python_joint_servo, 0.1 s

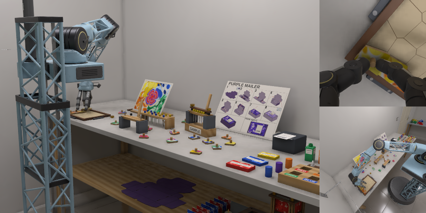R joints -35 79 43 69 -57 53 -134, 502 690 52, 0 0 -100, -75 -66 0, 8, tips 0 -17 176, 30 102 173, 0 14 178, -30 102 172. Torso joints 681. Camera -823 -1824 583, 61 77 -19, 79 -62 0
arm.servo_j([-0.612, 1.377, 0.752, 1.200, -0.996, 0.933, -2.333])
arm.gripper.move(0.008)
arm.move_thumb(0.000, -0.017, 0.176)
arm.move_index(0.030, 0.102, 0.173)
arm.move_middle(0.000, 0.014, 0.178)
arm.move_ring(-0.030, 0.102, 0.172)
torso.move(0.681)

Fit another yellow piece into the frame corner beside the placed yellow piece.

arm.servo_j([-0.614, 1.378, 0.751, 1.198, -0.995, 0.933, -2.331])
arm.gripper.move(0.000)
arm.move_thumb(0.000, -0.014, 0.174)
arm.move_index(0.030, 0.106, 0.171)
arm.move_middle(0.000, 0.009, 0.176)
arm.move_ring(-0.030, 0.106, 0.171)
